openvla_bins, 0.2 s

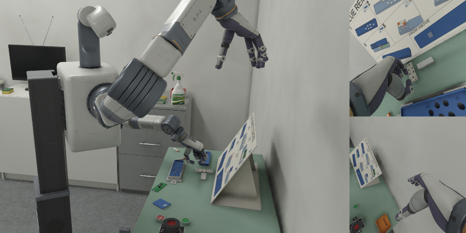R 171 -143 927, -3 95 31, 91 -10 39, 96, tips 15 -12 123, 21 106 124, 4 106 125, -13 107 122, -28 104 102. L 100 222 1586, 7 95 30, -100 5 6, 6, tips 17 -32 107, 18 -62 108, 6 -43 74, -10 -40 66, -21 -39 59. Base. Camera 733, 3 -95 -31

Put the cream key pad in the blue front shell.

128 128 128 128 128 128 255 128 128 128 128 128 128 128 128 128 128 128 128 128 128 128 128 128 128 129 126 127 16 128 128 128 128 128 128 128 128 128 128 128 128 128 128 128 128 128 128
